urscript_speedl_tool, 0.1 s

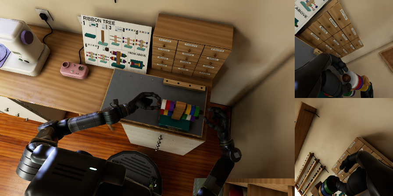R 283 854 276, -85 -21 48, 52 -36 78, 30, tips 15 25 124, 24 69 125, 6 69 125, -10 40 66, -21 39 60. L 45 849 331, 97 -4 -23, -23 -16 -96, 30, tips 14 -24 125, 24 -69 125, 6 -70 126, -10 -40 62, -22 -40 56. Base. Camera 1059, 0 92 39, 100 0 0

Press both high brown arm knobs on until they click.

speedl(in_tool([0.000, 0.000, 0.000, 0.00, 0.00, 0.00]), a=5) # right
rq_move(175) # right
set_thumb([0.000, 0.000, 0.000]) # right
set_index([0.000, 0.000, 0.000]) # right
set_middle([0.000, 0.000, 0.000]) # right
set_ring([0.000, 0.000, 0.000]) # right
set_little([0.000, 0.000, 0.000]) # right
speedl(in_tool([-0.001, 0.000, -0.059, 0.30, 0.01, -0.22]), a=5) # left
rq_move(176) # left
set_thumb([0.000, 0.000, 0.000]) # left
set_index([0.000, 0.000, 0.000]) # left
set_middle([0.000, 0.000, 0.000]) # left
set_ring([0.000, 0.001, 0.009]) # left
set_little([-0.002, 0.001, 0.012]) # left
set_base([0.000, 0.000, 0.00])
